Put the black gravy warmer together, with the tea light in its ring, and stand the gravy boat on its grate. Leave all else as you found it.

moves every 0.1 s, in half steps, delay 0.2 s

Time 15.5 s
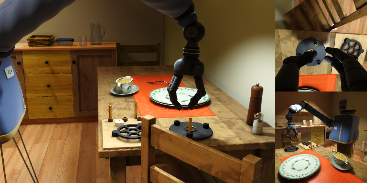C517 R541594523492599492401492487027t500474677i515524678m485524678e473472454

R392514540505488497500e487504464
R392516540505488497500e489502474
R390514541504488498500e493502481
R392514540504488498500e496504483
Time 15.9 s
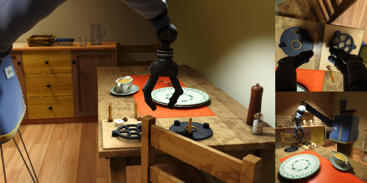C517 R520597530497600495402495478047t500464677i515534678m485534678e469471446

R392514540505488497500e498504490
R394516540505488497500e500504494
R408524533504490498500e506508503
R426534528503492500500e516516509
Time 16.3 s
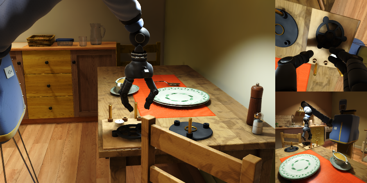C517 R497601538500600497405499470047t500464677i515534678m485534678e467471444

R457538518503494500500e520522507
R479536508e520526502
R492524503e513520498
hold
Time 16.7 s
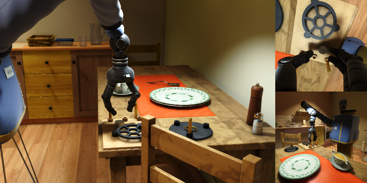C517 R482607543502600499407502464048t500464677i515534678m485534678e469472447

hold
hold
hold
hold
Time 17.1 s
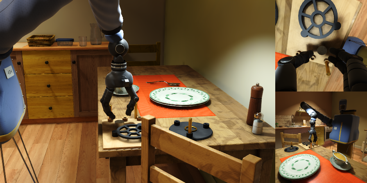C517 R481610544502600500407502464048t500464677i515534678m485534678e471474447

hold
R499498499
hold
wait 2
R497508503
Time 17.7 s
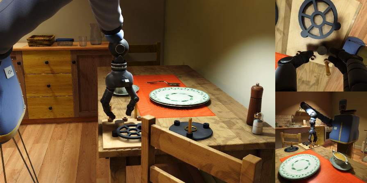C517 R482610543502600500407502464048t500464677i515534678m485534678e471474446

R497520503499500501500
R497528503
R500526503
R499524501
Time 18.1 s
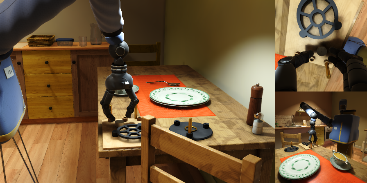C517 R482614544501600500407501464048t500464677i515534678m485534678e473476448

R496520502
R496510502
R499502501
R499498501
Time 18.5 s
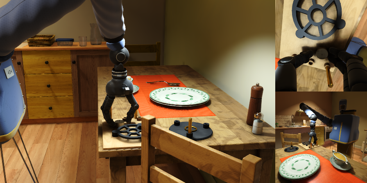C517 R481619544501600500407501464048t500464677i515534678m485534678e475479449

Rt500505500i500495500m500494500
hold
Rt500505500i500495500
Rt500505500i500495500m500494500
Rt500505500i500495500m500494500
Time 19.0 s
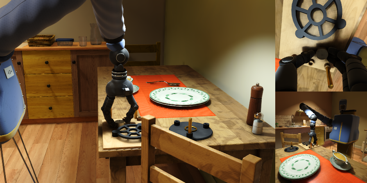C517 R481619544501600500407501464039t500468677i515531678m485530678e475479449

Rt500505500i500495500
Rt500500499i500495500m500499500
Rt500503499i500498499m500497499
Rt500506498i500496498m500495498
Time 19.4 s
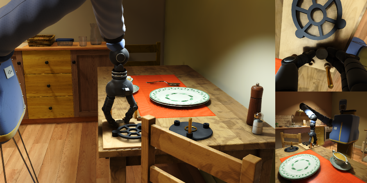C517 R481619544501600500407501464031t500472677i515527679m485525679e475479449

Rt500508498
Rt500506499i500497499m500497499
Rm500497499
Rm500496499
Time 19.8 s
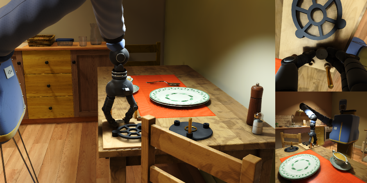C517 R481619544501600500407501464030t500473676i515526678m485525678e475479449

hold
Rt500505498
R499488501i500496499
R499472501e487484491
R500454500m500495499e478474488
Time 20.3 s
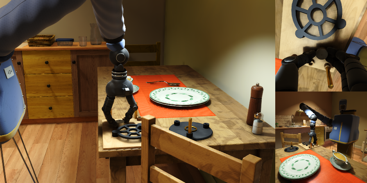C517 R481619544501600500407501464030t500473677i515526678m485525678e475479449

R504442501t500506499e474470484
R523448499e481480483
R548466495e491494486
R573486490e502508489
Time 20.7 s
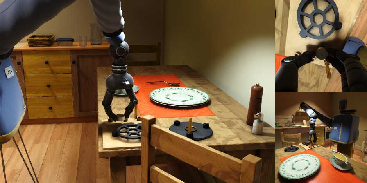C517 R483609544501600500407501464030t500473676i515526678m485525678e470473446

R593494487t500506498e507512495
R604496486i500495499e518532492
R604496486e526548489
R604498486m500494498e524540497
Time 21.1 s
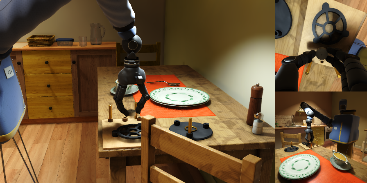C517 R499607541500600500407500464030t500473677i515526678m485525678e472476445

R604496486e519522509
R606494487500500497500e517512518
R604494486e518512525
R604496486e520514529
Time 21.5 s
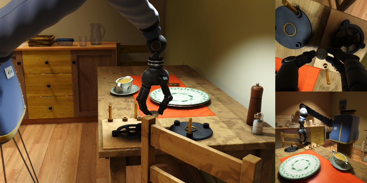C517 R522606538500600500407500464030t500473677i515526678m485525678e476481447

R604496486e522514533
R594504488e527530527
R573518490e532552515
R546530493e529552507
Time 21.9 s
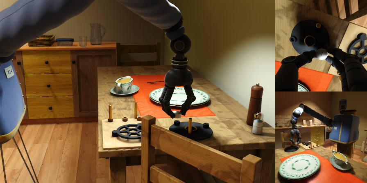C517 R544606535500600500407500464030t500473677i515526678m485525678e480484453

R521534497e519536503
R506524503
hold
hold
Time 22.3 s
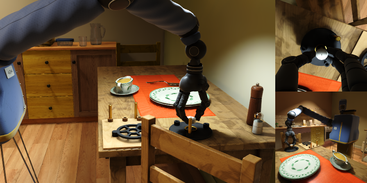C517 R553613534500600500407500464030t500473677i515526678m485525678e484492454

hold
hold
R499500501
R499504501
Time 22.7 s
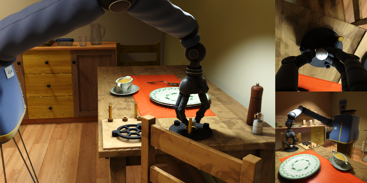C517 R553613534501600500407501464030t500473677i515526678m485525678e484492454

R497506503
R497506503
R497506503
R497506500
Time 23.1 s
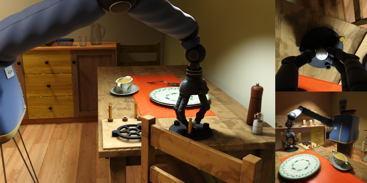C517 R553615535501600500407501464030t500473677i515526678m485525678e484492454

R497508500499500499500
R499508501
R497508503
R497508503
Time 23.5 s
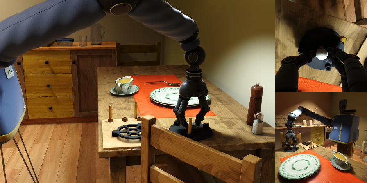C517 R553617534501600499407501464030t500473677i515526678m485525678e485494455

R499508501
R499496501
Rt500507498m500496500
hold
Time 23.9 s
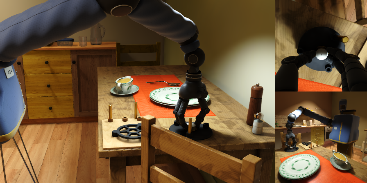C517 R553618535501600499407501464030t500473677i515526678m485524677e485494455

hold
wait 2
Rt500504498i500497499m500497499
Rt500501500i500499500m500499500
Rt500499500i500501500m500501500
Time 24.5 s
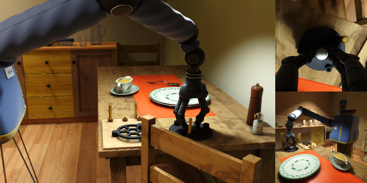C517 R553618535501600499407501464030t500473677i515526678m485525678e485494455

Rt500498500i500503500m500503500
Rt500497500i500504500m500504500
Rt500495500i500506500m500507500
Ri500504500
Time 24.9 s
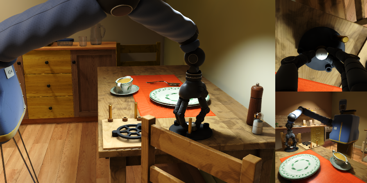C517 R553618535501600499407501464033t500471677i515527678m485526678e485494455

hold
hold
hold
R499490501t500498500i500502500m500502500
